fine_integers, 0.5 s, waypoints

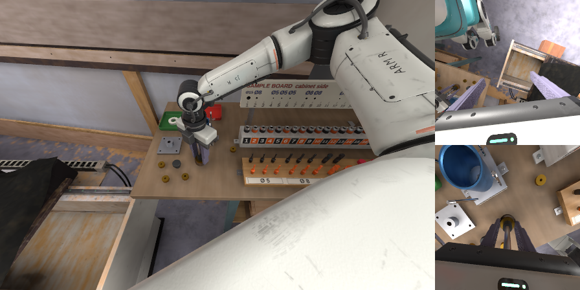R 454 -119 36, 0 0 -100, -91 -42 0, 40. L 318 305 345, 0 0 -100, 0 100 0, 128. Base. Head -26 50. Camera 139 -34 490, 57 -29 -77, -45 -90 0
45448,-11878,3551,-26514,16851,-47,4044,31802,30507,34458,-23,31414,-10,12800,0,0,0,-4620,8737

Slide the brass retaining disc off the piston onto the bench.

45437,-11882,5228,-26520,16835,-41,2855,31800,30509,34459,-22,31414,-9,12800,9,-3,-1,-4617,8735
